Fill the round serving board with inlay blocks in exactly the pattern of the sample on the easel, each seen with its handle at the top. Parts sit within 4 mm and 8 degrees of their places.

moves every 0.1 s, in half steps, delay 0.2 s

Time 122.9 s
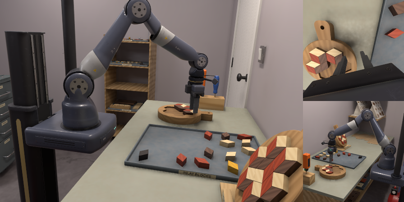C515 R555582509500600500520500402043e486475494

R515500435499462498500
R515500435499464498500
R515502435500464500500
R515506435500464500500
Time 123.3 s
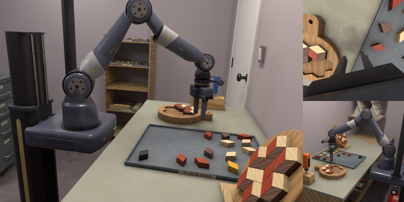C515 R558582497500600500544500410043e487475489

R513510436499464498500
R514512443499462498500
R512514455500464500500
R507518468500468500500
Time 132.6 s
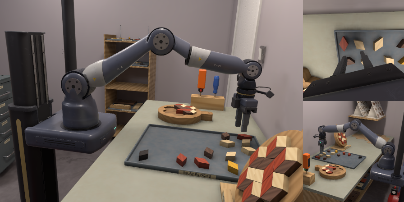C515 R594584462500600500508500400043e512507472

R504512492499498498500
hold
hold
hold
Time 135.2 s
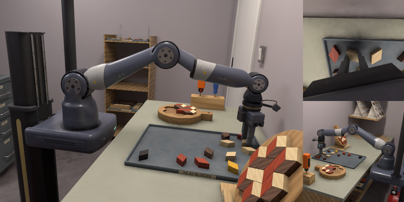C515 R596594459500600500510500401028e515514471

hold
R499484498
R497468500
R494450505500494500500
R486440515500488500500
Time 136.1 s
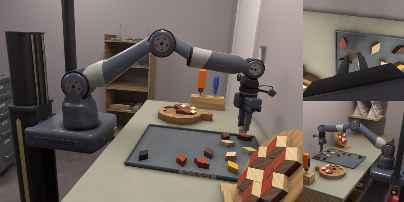C515 R592581465500600500520500402027e511504473

R431494589500478500500
R431498589501480502500
R431498589501480502500
R433498588501478502500
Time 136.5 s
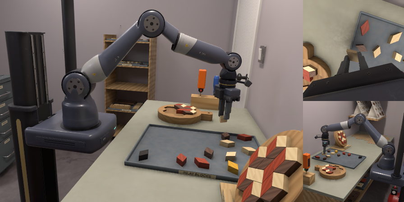C515 R576578487500600500537499407027e498485485

R431498589500478500500
R430498587500480500500
R430498587503480500500
R431498589503478500500
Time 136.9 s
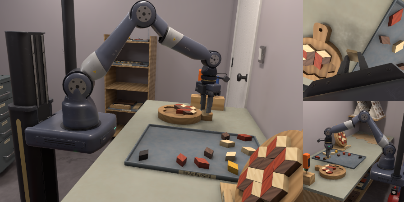C515 R564578505500600499550499413027e491479492

R431498589500478500500
R431500586500478500500
R438502579501478502500
R450502563501480502500
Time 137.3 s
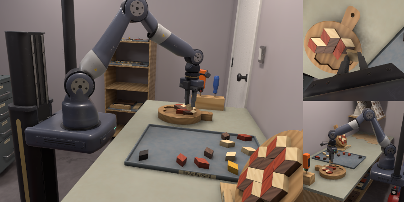C515 R547578527500600499565499424027e480472502

R461504548501482502500
R468506538500484500500
R480506524502490499500
R491506511502494499500
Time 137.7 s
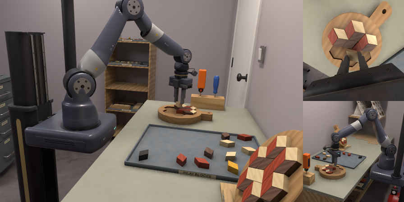C515 R539579538500600500574500433027e477472506

hold
R497500500
hold
hold
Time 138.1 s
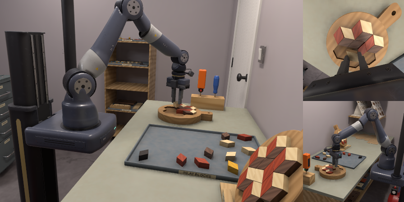C515 R537581541500600500577500436027e477472508

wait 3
R500500497
hold
hold
R498498497
hold
hold
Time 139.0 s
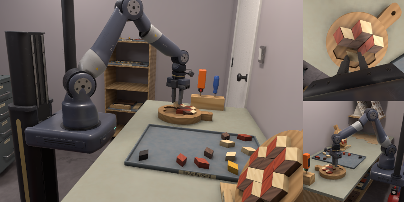C515 R538581541500600500577500436027e477472508

R500504500
R500508500
R499514498
R498516497
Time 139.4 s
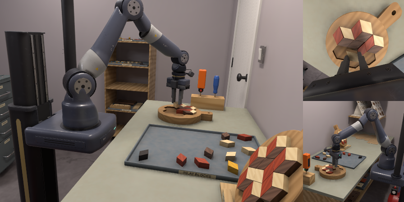C515 R538582541500600500577500436027e477472508

R499514498
R499510498
R499510498
R499512498500500500510
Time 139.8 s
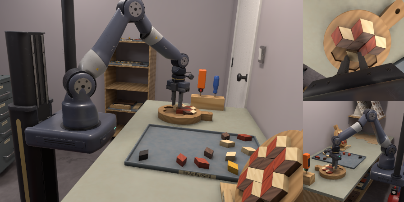C515 R538585541500600500577500436027e478473509

R499508498500500500504
hold
hold
hold
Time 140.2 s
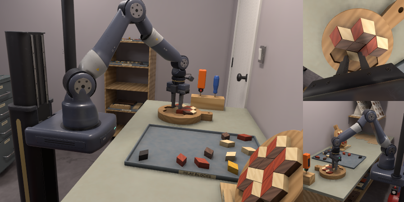C515 R538587541500600500577500436031e479474509

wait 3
R499486496
R501474492500502500512
R508472470500506500500
R516482444500510500500
R524490421500514500500
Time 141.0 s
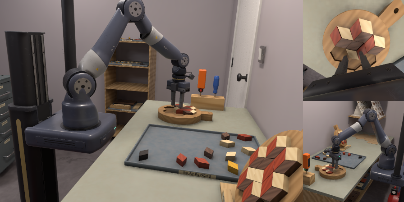C515 R538584539500600500576500435041e478473508

R529494407500518500500
R532496401500520500500
R532496398500520500500
R531498399500518500500
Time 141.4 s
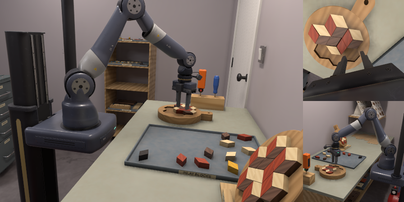C515 R545582519500600500567500425043e480471498

R532498398499518498500
R532498398499520498500
R531498396500520500500
R533500395500520500500
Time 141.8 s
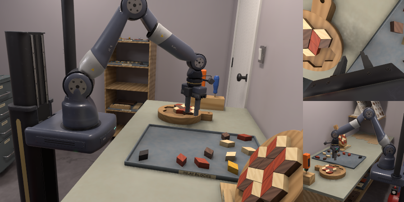C515 R552581497500600500555500417043e483472489

R533500395497518500500
R531498399497518500500
R531498396500520500500
R534500399500520500500
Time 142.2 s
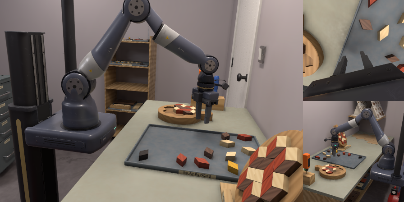C515 R558582476500600500544500410043e487474481

R533502395499520498500
R532502398499518498500
R530504402499518498500
R527510411500520500500
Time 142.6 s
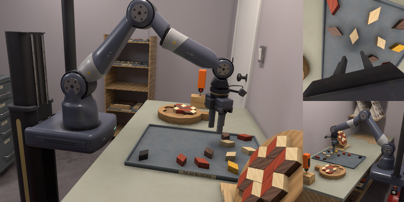C515 R566582451500600501529501404043e493482468

R522514425500520500500
R517518441499516498500
R512520462499512498500
R506516481498510501500
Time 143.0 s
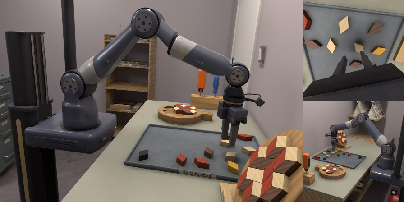C515 R571585434500600501515501401043e498490459

R501514492498506501500
R499506498499502498500
hold
hold
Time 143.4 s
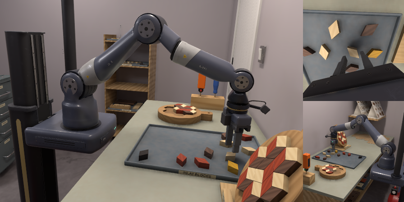C515 R572589431500600500510500401043e500492458

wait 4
R498498501
hold
hold
hold
R497514500500502500500
R500530500
R500530500
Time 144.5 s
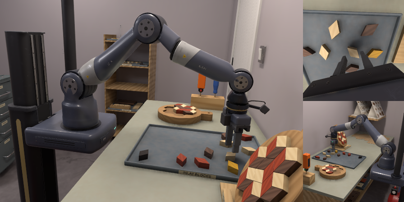C515 R572588432500600500510500401043e500492458

R499518498
R497508500
hold
hold
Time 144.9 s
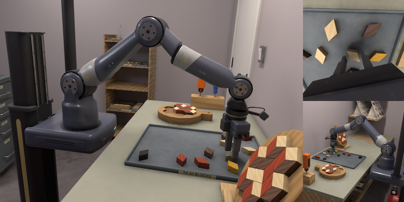C515 R572594432500600500509500400043e502495457

R497498500500500500460
R497498500500500500460
R497498500500500500460
hold
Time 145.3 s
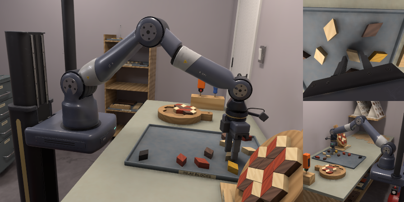C515 R572594432500600500509500400032e502495457

hold
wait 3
R500484500
R498468501
R497450507500496500500
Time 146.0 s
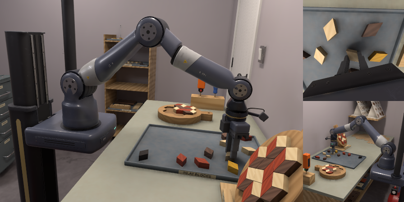C515 R572594432500600500509500400027e502495457

R493442517500490500500
R481444546500486500500
R471456575500484500500
R467470595500482500500
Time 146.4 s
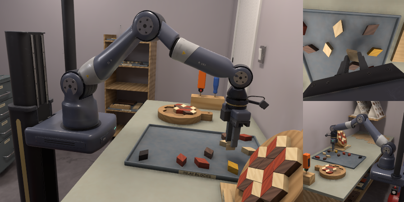C515 R570582436500600500516500401027e497488461

R465484602501482502500
R462494604501482502500
R462498604502482499500
R463498606502482499500
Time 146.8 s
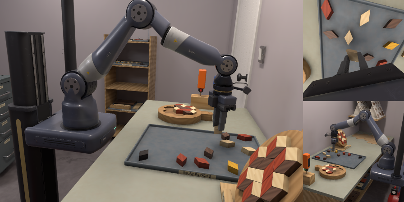C515 R564578458500600500529500404027e490478472

R462498604500482500500
R462498601501482502500
R462498601501484502500
R463498603502482499500
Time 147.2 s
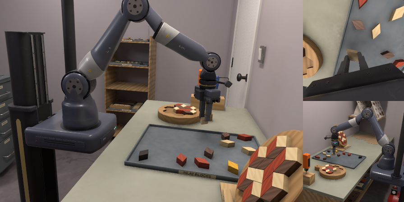C515 R556578481500600500542500409027e485473482

R463498603502482499500
R463498603501482502500
R463500603501482502500
R463500603500482500500
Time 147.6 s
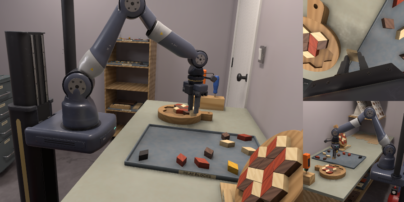C515 R550578501500600500552500415027e481471489

R463498603502482499500
R462498604503482500500
R462500601501482502500
R467502591500482500500
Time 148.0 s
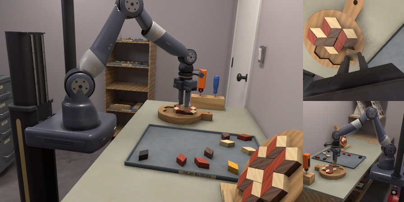C515 R541578527500600500565500424027e477470501

R472504577502482499500
R479506560503484500500
R484506543501488502500
R490504527500492500500
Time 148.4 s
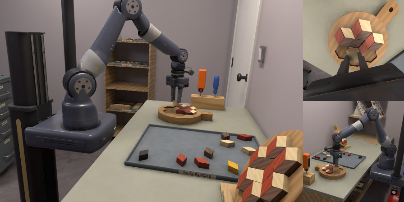C515 R536579545500600500574500433027e475472509

R494504512
R497504502502498499500
hold
hold
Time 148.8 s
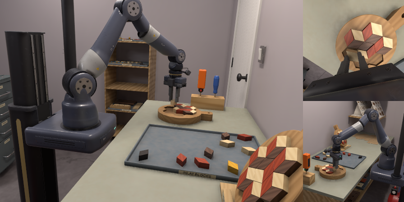C515 R534581549500600500577500436027e476472512

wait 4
R499498496
hold
hold
hold
R499504498
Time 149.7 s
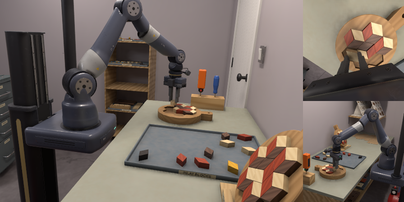C515 R534581548500600500577500436027e475472511

R500508500
R500514500
R499516498500500500500
R500514497
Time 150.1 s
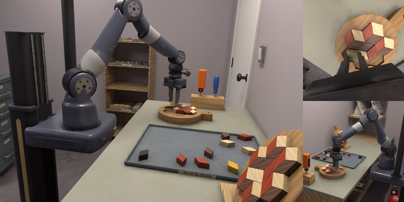C515 R535582549500600500577500436027e476473512

R500510497
R500510497
R499512498500500500510
R499508498500500500504
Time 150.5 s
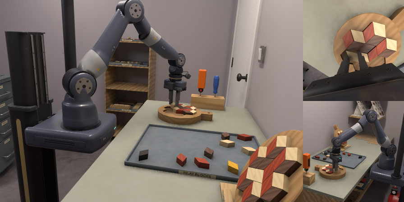C515 R535586548500600500577500436027e478474513

hold
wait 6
R500486497
R501474492500500500512
R512474472500504500500
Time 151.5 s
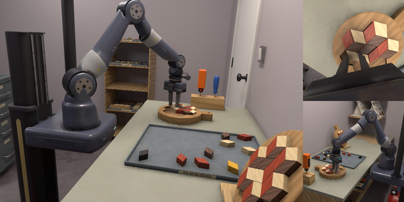C515 R535587548500600500577500436031e478475513

R523482449500508500500
R532488428500510500500
R539492413500512500500
R543496405500514500500
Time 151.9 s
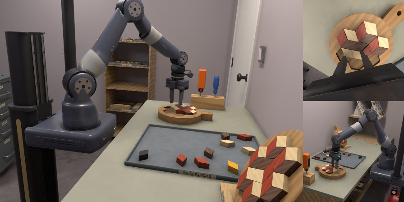C515 R538582541500600500574500433043e478473507

R546498403500514500500
R544500404500514500500
R543500402499514498500
R543498402499514498500
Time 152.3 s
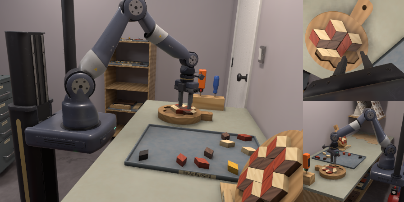C515 R548581520500600501567501426043e483473498

R544498404499514498500
R545500401500514500500
R544498404500514500500
R544498404499514498500
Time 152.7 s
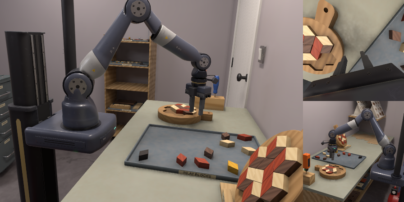C515 R558582499500600500558500419043e488476489

R544500404499514498500
R544504404500514500500
R543506405498514501500
R537510414497514500500
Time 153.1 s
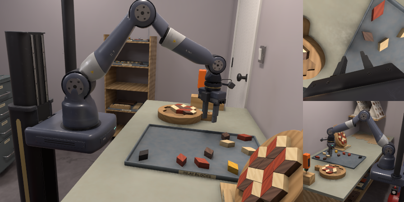C515 R566582480500600501551500414043e493480482

R532512428499514498500
R524516448499512498500
R518520463499510498500
R508518480500508500500
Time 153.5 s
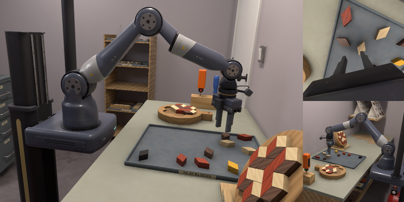C515 R575584460500600500540500408043e500489472

R501512492
R499506498
hold
hold
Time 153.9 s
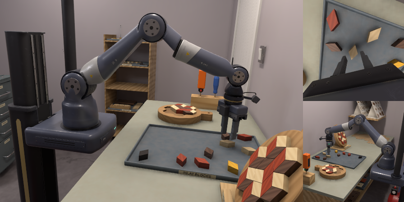C515 R577588456499600500536500407043e502491470

hold
hold
hold
R498498501
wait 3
R498514501
R498528501
R498528501
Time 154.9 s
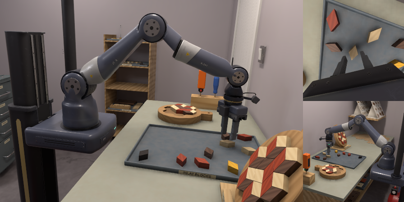C515 R577589456500600500536500407043e503492470

R498520501
hold
R497502500
R499498498500502500460
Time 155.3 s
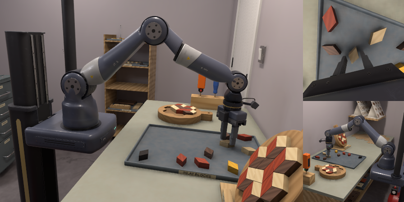C515 R577594457499600500536500407043e504494470

R499498498500502500460
R497498500500500500460
R497498500500500500467
hold
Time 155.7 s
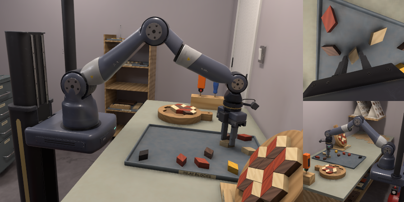C515 R577594457499600500535500406029e504494470

hold
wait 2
R497490500
R497480500
R497466500500508497500
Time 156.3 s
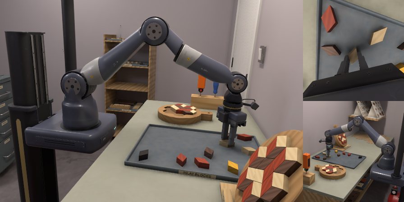C515 R577594457499600500535500406027e504494470

R497456502500518497500
R491450514500528500500
R484450529501534502500
R474460546501536502500
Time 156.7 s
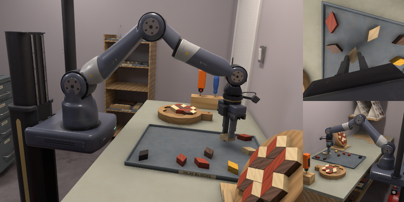C515 R577587457501600500526500404027e502491470

R468472555500536500500
R466484559500534500500
R466488562500536500500
R466494562501536502500
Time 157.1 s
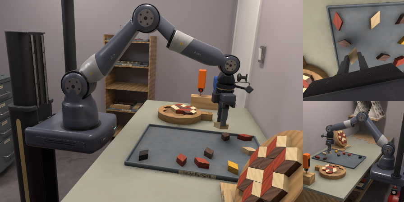C515 R571579470500600500496500400027e495482477

R464496563501536502500
R462498564501536502500
R466498562500536500500
R466498562500536500500
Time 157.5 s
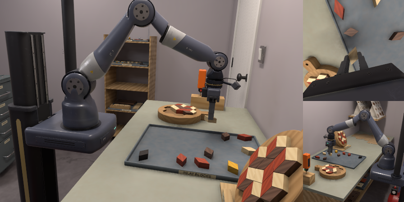C515 R565578482500600500472500404027e491478482

R464498563500536500500
R464498563502536499500
R466498562503536500500
R464500563501536502500
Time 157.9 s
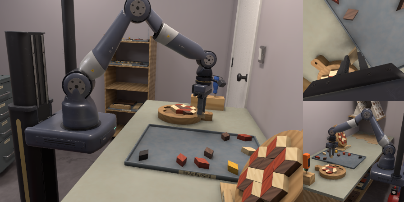C515 R557578498500600500445500417027e485473489

R466500562500536500500
R464500560500536500500
R464500560501536502500
R468502555501536502500
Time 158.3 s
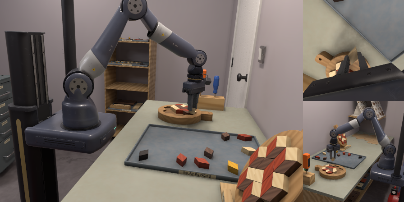C515 R551578510500600500426500433027e482472494

R474504546502534499500
R480504534502530499500
R484504526500526500500
R489506515500518500500
